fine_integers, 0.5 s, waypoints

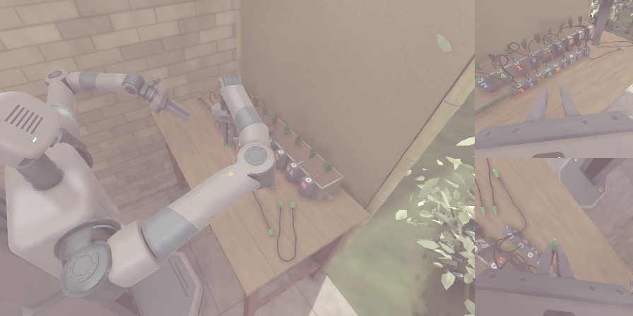R 610 63 207, -8 0 -100, -55 84 4, 12. L 553 322 214, 61 -42 -67, -57 -82 1, 30. Base. Camera 219 -554 885, 40 56 -73, 81 -59 -1
60998,6269,20663,8797,-29387,-364,1197,55261,32164,21449,25447,-7861,11340,3034,0,0,0

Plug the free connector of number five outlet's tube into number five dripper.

73481,467,27521,17657,-30698,-6194,0,55274,32083,21470,25466,-7876,11334,3034,8,0,0
